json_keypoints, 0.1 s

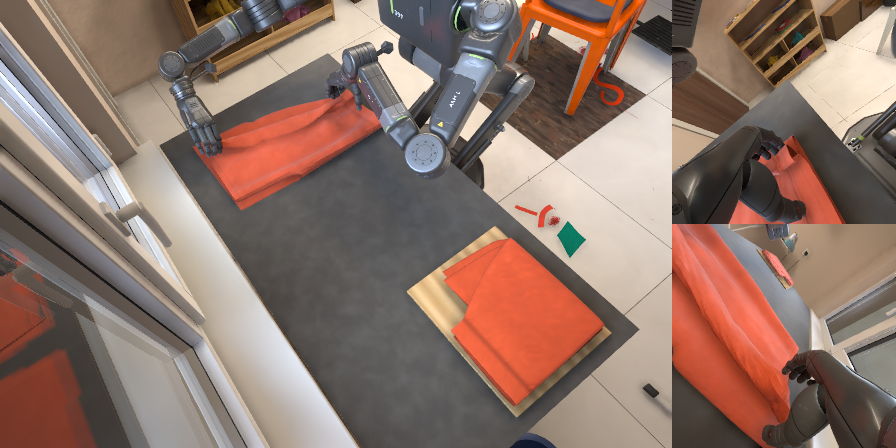R 671 -202 42, 21 18 -96, -3 98 18, 75, tips 15 2 124, 21 92 125, 4 92 125, -12 93 121, -27 90 109. L 268 -66 43, 0 10 -99, 3 99 10, 75, tips 15 -2 124, 21 -92 126, 4 -92 126, -12 -92 122, -27 -94 108. Base. Camera 847 743 1009, -25 -44 -86, -79 61 -8
{"right": {"points": [645.9, -223.8, 156.9, 672.5, -249.0, 33.2, 669.5, -155.4, 50.0], "thumb": [15.2, 1.6, 123.8], "index": [21.1, 91.5, 125.1], "middle": [4.0, 91.9, 125.2], "ring": [-12.2, 92.5, 121.2], "little": [-26.6, 90.0, 108.8]}, "left": {"points": [267.5, -78.6, 162.7, 269.1, -19.0, 48.2, 265.9, -113.4, 38.4], "thumb": [15.1, -1.6, 124.3], "index": [20.9, -91.6, 125.8], "middle": [3.9, -91.7, 125.5], "ring": [-12.4, -92.1, 121.8], "little": [-27.3, -93.7, 107.6]}, "base": [0.0, 0.0, 0.000]}

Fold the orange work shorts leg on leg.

{"right": {"points": [645.6, -223.3, 158.4, 672.3, -248.8, 34.6, 669.2, -154.7, 51.5], "thumb": [15.4, 0.9, 124.4], "index": [21.1, 91.3, 125.1], "middle": [4.4, 91.7, 125.1], "ring": [-12.2, 92.6, 121.2], "little": [-27.4, 93.4, 107.2]}, "left": {"points": [267.5, -78.6, 163.7, 269.2, -19.1, 49.2, 266.0, -113.4, 39.5], "thumb": [15.2, -1.5, 124.2], "index": [20.9, -91.3, 125.8], "middle": [3.8, -91.8, 125.5], "ring": [-12.3, -92.3, 121.8], "little": [-27.2, -93.9, 107.5]}, "base": [0.0, 0.2, 0.000]}
